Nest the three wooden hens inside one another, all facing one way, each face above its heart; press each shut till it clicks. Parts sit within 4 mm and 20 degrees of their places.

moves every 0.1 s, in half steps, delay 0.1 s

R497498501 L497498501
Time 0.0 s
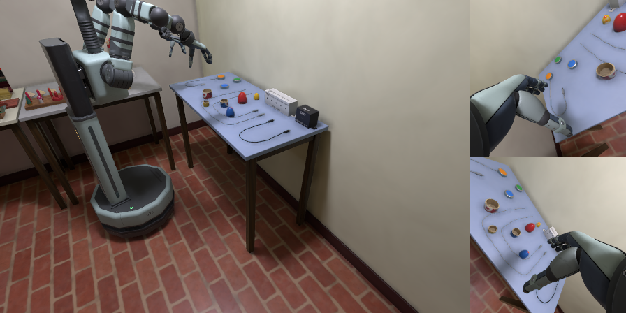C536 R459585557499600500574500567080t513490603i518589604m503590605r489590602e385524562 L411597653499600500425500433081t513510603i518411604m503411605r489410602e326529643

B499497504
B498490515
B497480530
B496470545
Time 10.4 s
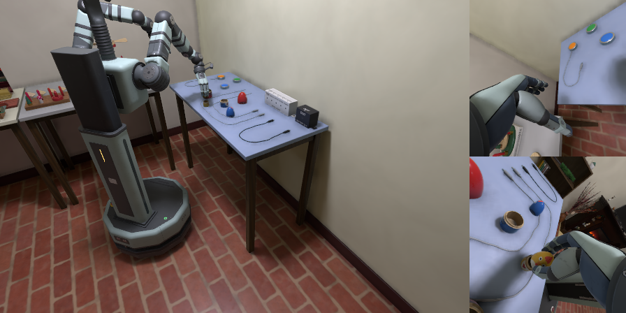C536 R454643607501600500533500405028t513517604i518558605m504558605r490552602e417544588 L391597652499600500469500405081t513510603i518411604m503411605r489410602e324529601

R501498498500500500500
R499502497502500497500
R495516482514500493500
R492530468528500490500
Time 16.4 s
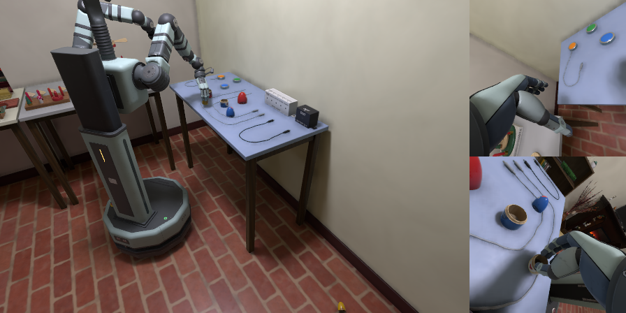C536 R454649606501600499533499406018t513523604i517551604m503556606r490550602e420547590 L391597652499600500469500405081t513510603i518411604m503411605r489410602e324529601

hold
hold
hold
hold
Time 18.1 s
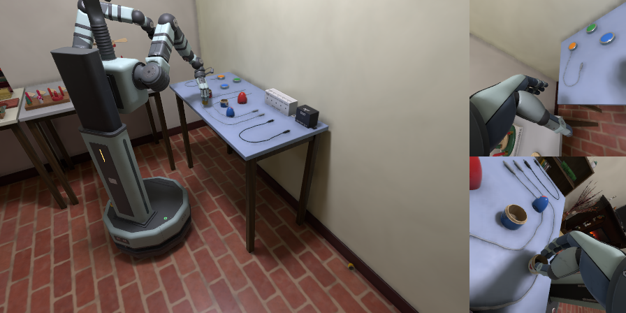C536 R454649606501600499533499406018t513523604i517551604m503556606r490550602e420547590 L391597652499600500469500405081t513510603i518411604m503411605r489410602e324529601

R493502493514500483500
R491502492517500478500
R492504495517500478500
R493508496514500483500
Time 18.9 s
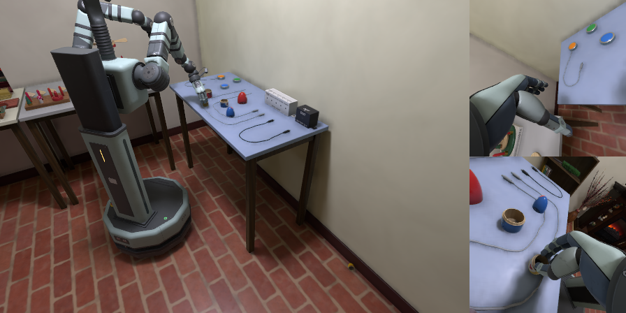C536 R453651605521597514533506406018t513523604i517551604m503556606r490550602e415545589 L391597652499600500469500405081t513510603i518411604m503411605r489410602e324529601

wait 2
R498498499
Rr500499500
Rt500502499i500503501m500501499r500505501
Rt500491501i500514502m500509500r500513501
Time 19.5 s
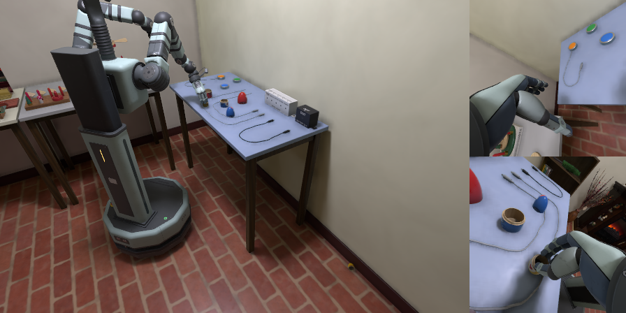C536 R453652605520597514533506406018t513523604i517551604m503556606r490550602e416545589 L391597652499600500469500405081t513510603i518411604m503411605r489410602e324529601

Rt500483501i500519502m500515500r500518501
Ri500518500m500514500r500514500
Rt500489500r500510499
Rr500507499
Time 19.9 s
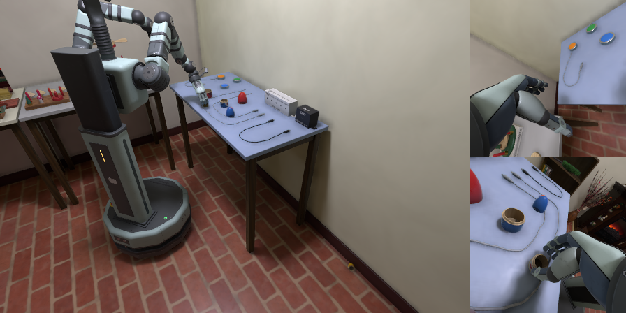C536 R453652605520597514533506406045t513511605i517568606m503569606r489566603e416545589 L391597652499600500469500405081t513510603i518411604m503411605r489410602e324529601

hold
hold
hold
hold
hold
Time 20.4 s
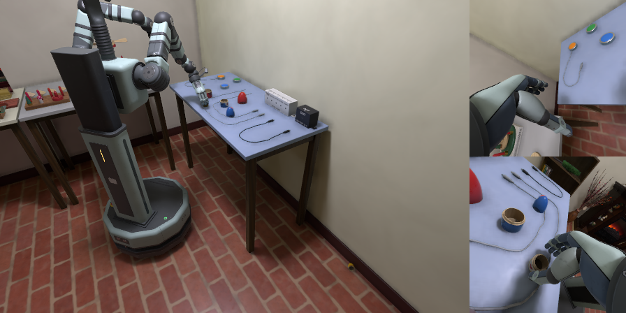C536 R453652605520597514533506406054t513506605i517573605m503572605r489573602e416545589 L391597652499600500469500405081t513510603i518411604m503411605r489410602e324529601

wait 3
R498496499
R498490499
R499476497
R499460497e483480482
R499442497
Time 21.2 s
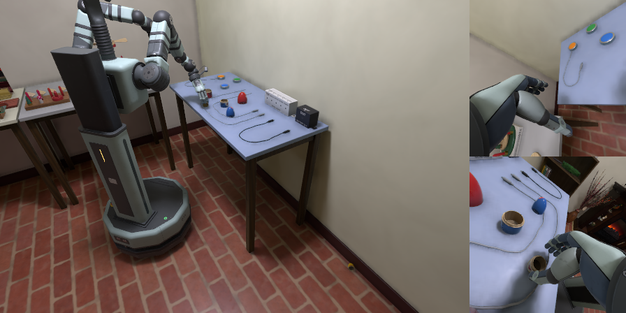C536 R453648605520597514534506406054t513506605i517573605m503572605r489573602e415543588 L391597652499600500469500405081t513510603i518411604m503411605r489410602e324529601

R498428499
R498428499
R499438497
R499464497e498486482
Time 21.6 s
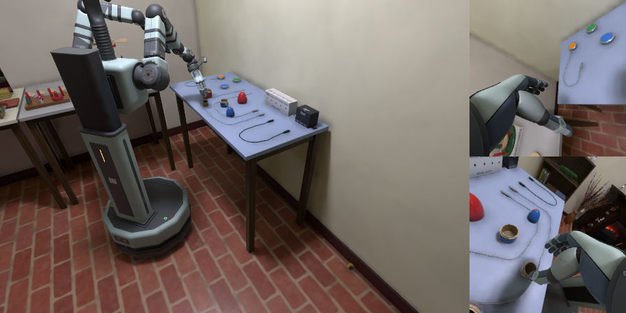C536 R453635605521597514534506406054t513506605i517573605m503572605r489573602e410536580 L391597652499600500469500405081t513510603i518411604m503411605r489410602e324529600

R498486499
hold
hold
hold
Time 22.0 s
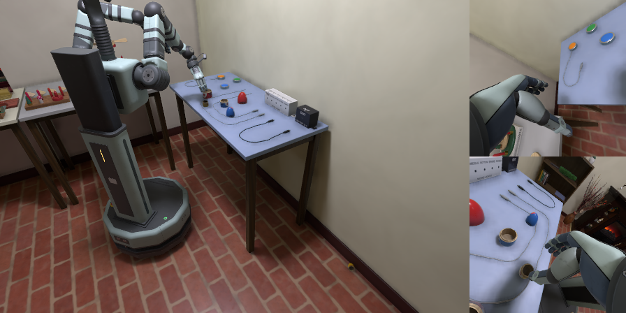C536 R453631605521597514534506406054t513506605i517573605m503572605r489573602e410534578 L391597652499600500469500405081t513510603i518411604m503411605r489410602e324529600

R504500476499508502500 L477494488498506499500
R512500453497518505500 L455492478497514498500
R516498427493526507500 L444490473497518498500
R521498406492534509500 L445490471496518499500
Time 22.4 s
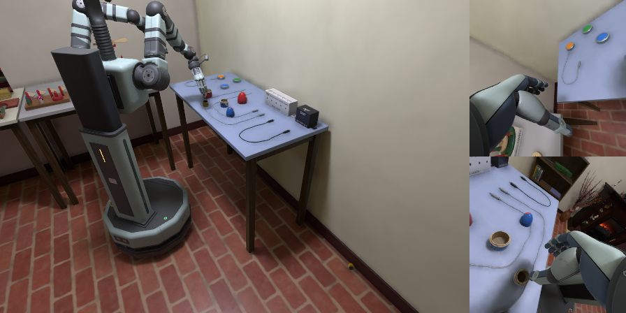C536 R455632598519598511526505403054t513506605i517573605m503572605r489573602e412533576 L386596650500600498463499407081t513510603i518411604m503411605r489410602e317528600

R524498397491538511500 L445490471494518498500
R527500396491538511500 L445490471494518498500
R527500396491538511500 L444490473494518498500e422512502
R523498398491538511500 L445490474494518498500e423522512
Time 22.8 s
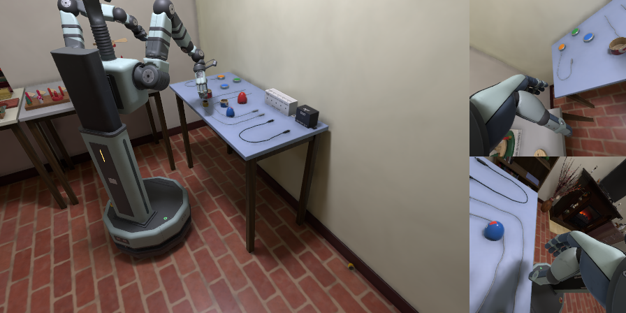C536 R460632577513599500499500400054t513506605i517573605m503572605r489573602e423530569 L374595644501600495451496413081t513510603i518411604m503411605r489410602e301527599

R524498397491538511500 L444490473494518498500e420534520
R524498397491538511500 L444490473496518499500e424542522
R524498397491538511500 L444490473496518499500e428542515
R526498398491536511500 L445490474496518499500e435542508
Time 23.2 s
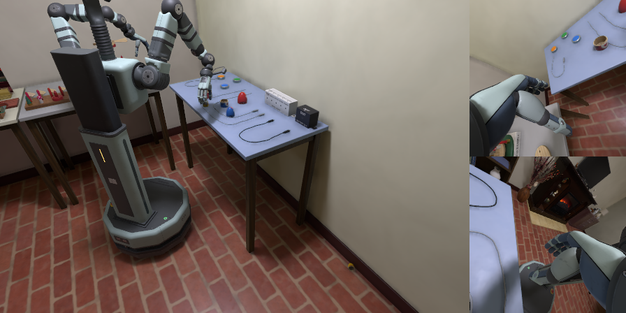C536 R464631555504600491471492404054t513506605i517573605m503572605r489573602e435529562 L362593639501600491440493420081t513510603i518411604m503411605r489410602e284534602

R526500398491536511500 L445490474494518498500e438542503
R526500398489538510500 L444490473493518500500e443544503
R527500396489538510500 L444490473493518500500e447544501
R525498395491538511500 L445492474496518499500e451540492
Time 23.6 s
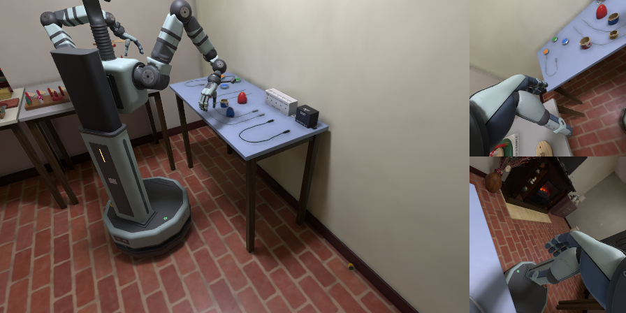C536 R470631534492599485448483417054t513506605i517573605m503572605r489573602e445531556 L351591633500599487430490429081t513510603i518411604m503411605r489410602e270543603

R525498395491536511500 L445490474496518499500e453536484
R525498395490536508500 L445488471496518499500
R525500395489538510500 L445490471494518498500
R525500399491536511500 L444492473494518498500
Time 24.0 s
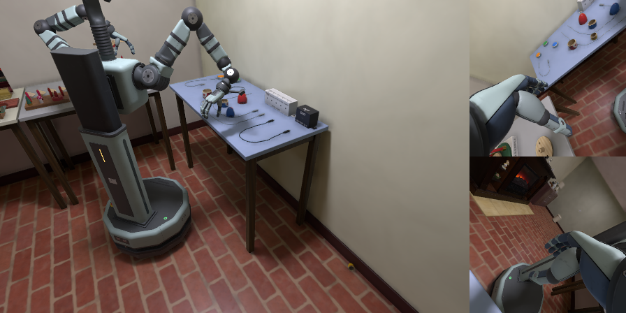C536 R475631512480596482429474435054t513506605i517573605m503572605r489573602e456538553 L339589628499599483421489439081t513510603i518411604m503411605r489410602e260551600

R521500416493528507500 L447492475496516499500
R514498442495520504500 L455492478496514499500
R505498470496510502500 L469494485
L487498494497504501500
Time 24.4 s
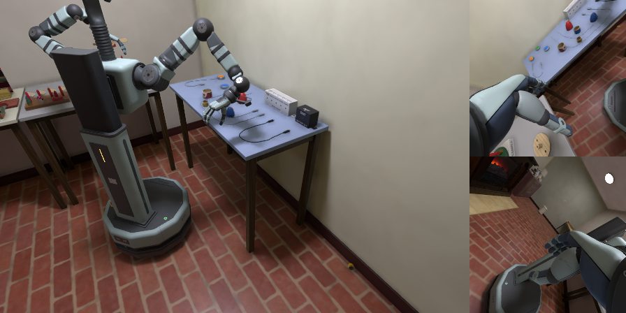C536 R478631497472594483419467451054t513506605i517573605m503572605r489573602e468547549 L330587623498598480415488449081t513510603i518411604m503411605r489410602e253558597

hold
L500500500500500500500
hold
hold
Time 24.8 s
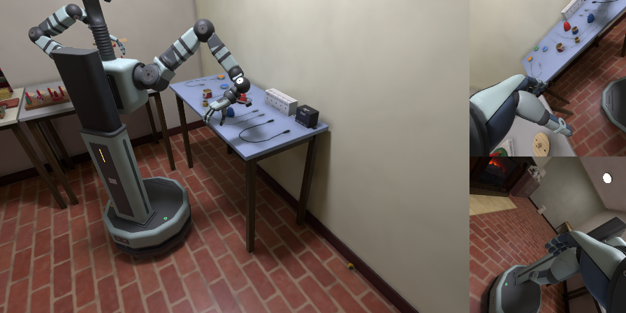C536 R478631496471594482419466451054t513506605i517573605m503572605r489573602e468548549 L329587623498598479415487449081t513510603i518411604m503411605r489410602e252558596

hold
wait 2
L496498499
hold
hold
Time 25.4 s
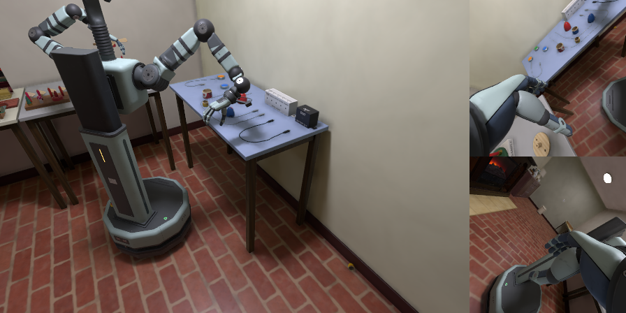C536 R478631496471594482419466451054t513506605i517573605m503572605r489573602e468548549 L329587623498598480415487449081t513510603i518411604m503411605r489410602e252558596

hold
R492494516502492497500t500498500i500502500m500502500r500502500 L518502509504502501500
R485490538503480495500 L541504524510504499500
R477484561505470496500 L562506540513504499500
R469478577505464496500 L576506552517506496500e549474546
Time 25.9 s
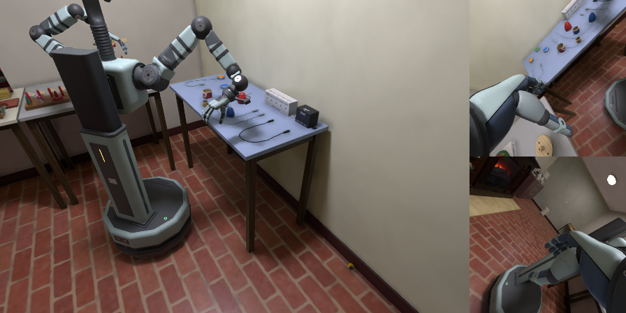C536 R477630500475595481422468445056t513505605i517574605m503574605r489574602e465545550 L333587626497598483414489450081t513510603i518411604m503411605r489410602e254556598

R466474590506460494500 L586506556519508496500e559476553
R464476591506460494500 L582506553519506496500
R463476590505460496500 L568504542515504495500
R463476590507460497500 L551502528511504498500
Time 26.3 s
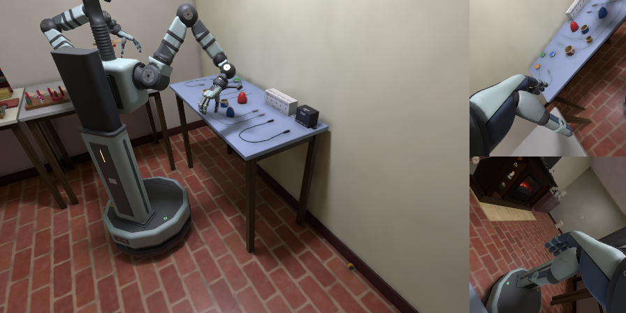C536 R471626518484596479440473425058t513504605i517575605m503574605r489575602e449534557 L350589637499600495412496453081t513510603i518411604m503411605r489410602e266550607

R463476590507462497500 L525502514
R464476591508462498500
R464476591507460500500 L498500499501500498500
R466476590507460500500
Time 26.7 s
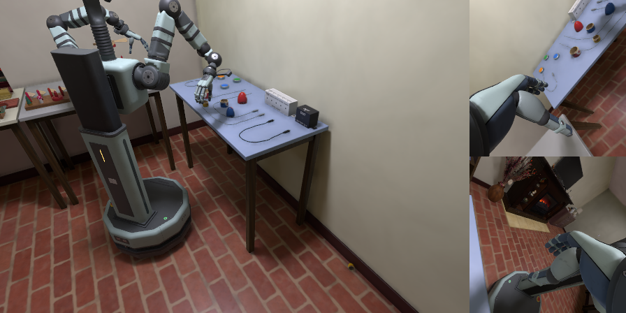C536 R464621538492597479463478410058t513504605i517575605m503574605r489575602e430527561 L357590642499600499411499455081t513510603i518411604m503410605r489410602e271548610

R466476592508460498500
R466476592508460498500
R466476590507462500500 L499498497
R467478591506462502500
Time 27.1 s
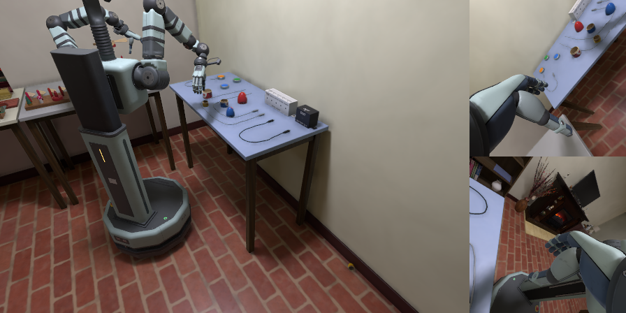C536 R457616557499598482491482402058t513504605i517575605m503574605r489575602e414525563 L357590642500600500411500455081t513510603i518411604m503411605r489410602e271548610

R467478591508460503500e459502504
R467478591509460501500e479502503
R468478589509460501500e491504506
R468480589508460503500e489510517
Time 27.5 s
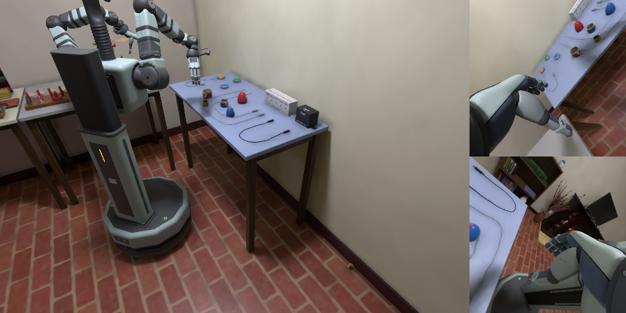C536 R450611577503599487520487403058t513504605i517575605m503574605r489575602e405526564 L357590642500600500411500455081t513510603i518411604m503410605r489410602e271548610

R467480591507460504500e486514525
R468480589505460503500e485518531
R469480592506460502500e483522534
R471482586506462502500e481524533
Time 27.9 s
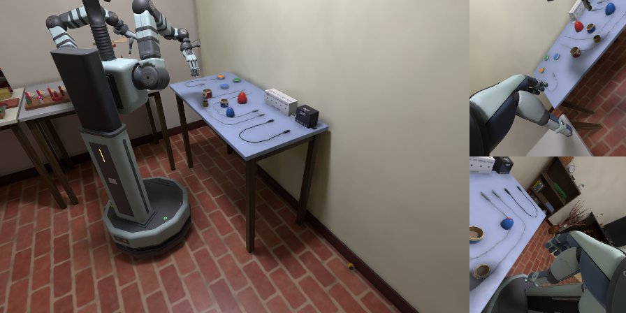C536 R443607597504600493547492412058t513504605i517575605m503574605r489575602e402528568 L357590642500600500411500455081t513510603i518411604m503410605r489410602e271548609

R480490556505474503500e488516523
R493496522e495508511
hold
hold
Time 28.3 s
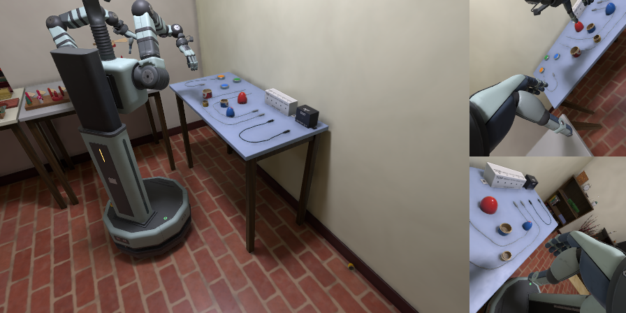C536 R439605610503600497563495422058t513504605i517575605m503574605r489575602e399531572 L356590642500600500411500455081t513510603i518411604m503410605r489410602e271548609

R502498497500500500500
hold
hold
R501500496
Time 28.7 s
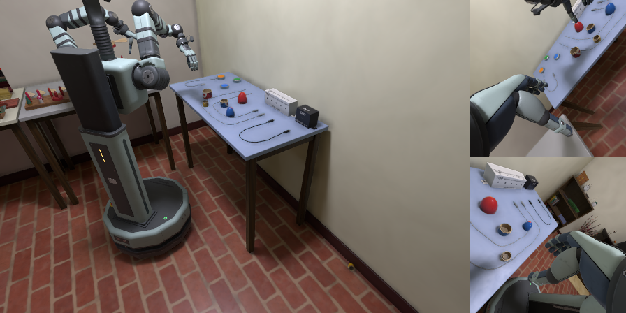C536 R439605609503600496563495423058t513504605i517575605m503574605r489575602e399531572 L357590642500600500411500455081t513510603i518411604m503410605r489410602e271548609

hold
R502500497 L503498495
hold
hold
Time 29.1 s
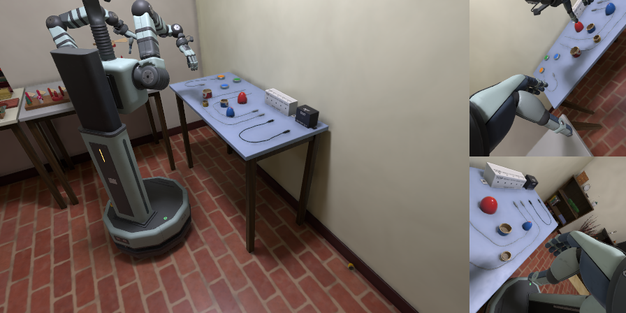C536 R439605609503600497563495422058t513504605i517575605m503574605r489575602e399531572 L357590642500600500411500455081t513510603i518411604m503411605r489410602e271548609

L502498497
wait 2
R518498505502490501500
R537496512503480502500e530498505
R550494518503470502500e548494503
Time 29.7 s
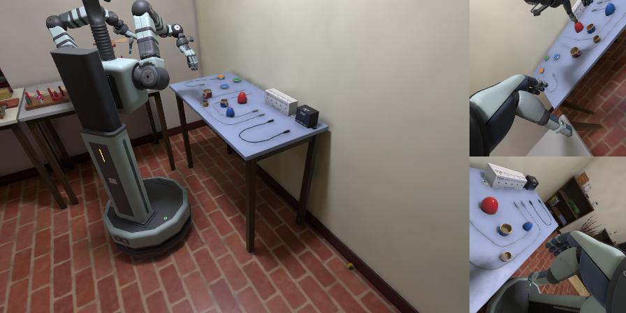C536 R440605610503600497565496424058t513504605i517575605m503574605r489575602e399531572 L357590642500600500411500455081t513510603i518411604m503411605r489410602e271548609

R554496520502462504500e547492497
R549500520502460504500
R541504514503458502500
R523502508502450501500
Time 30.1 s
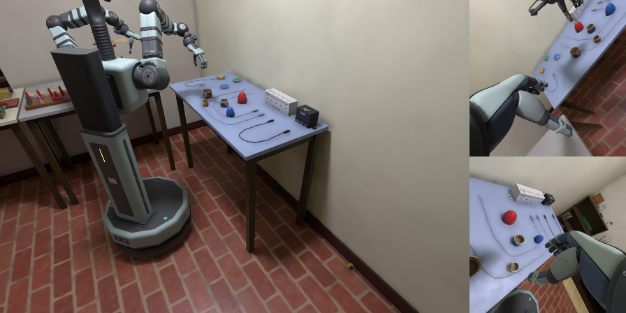C536 R450604615500600499582499442058t513504605i517575605m503574605r489575602e408529571 L357590642500600500411500455081t513510603i518411604m503410605r489410602e271548609

R509500501502442501500
R501500498500432500500
R501500496500426500500
R499500497500422500500
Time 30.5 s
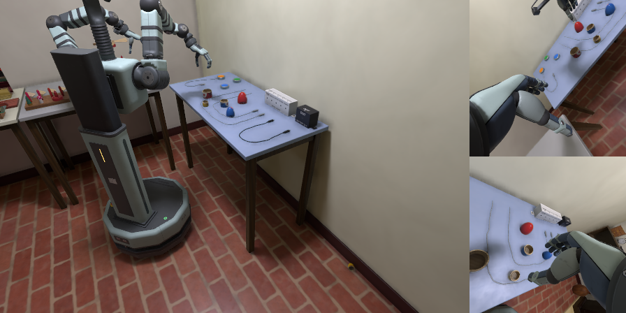C536 R454605616500600500598500480058t513504605i517575605m503574605r489575602e413524562 L357590641500600500411500455081t513510603i518411604m503411605r489410602e271548609

R499500497502422501500e562484433
R501500498502422501500e619502434
R501500498500422500500e656526437
R504502498500422500500e661550440
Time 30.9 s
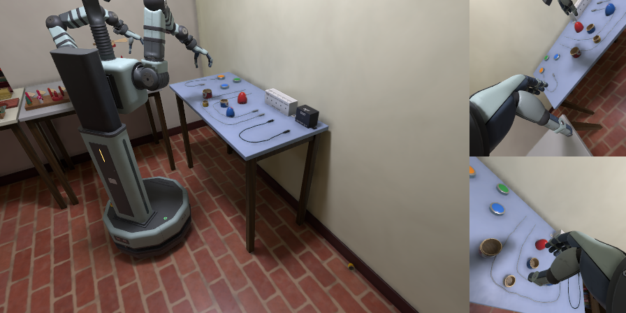C536 R453604616500600500593500536058t513504605i517575605m503574605r489575602e426521547 L357589641500600500411500455081t513510603i518411604m503411605r489410602e271548610

R502502497500422500500e648566441
R499500497500422500500e629578445
R497500498500422500500e611588450
R498500499500420500500e601600463
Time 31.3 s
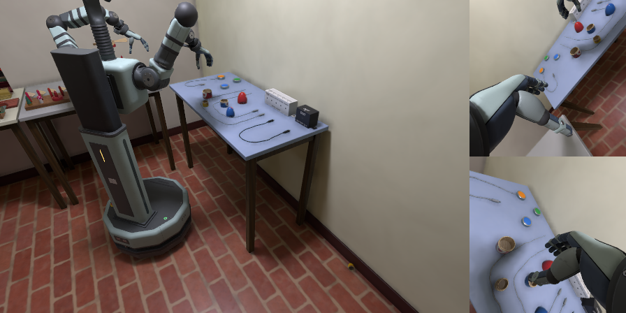C536 R454604616500600500559500581058t513504605i517575605m503574605r489575602e457534534 L357589641500600500411500455081t513510603i518411604m503411605r489410602e271548610

R498500499500420500500e590610475
R501500498500420500500e571606489
R501500498500422500500e551590502
R498500499500420500500e534566510
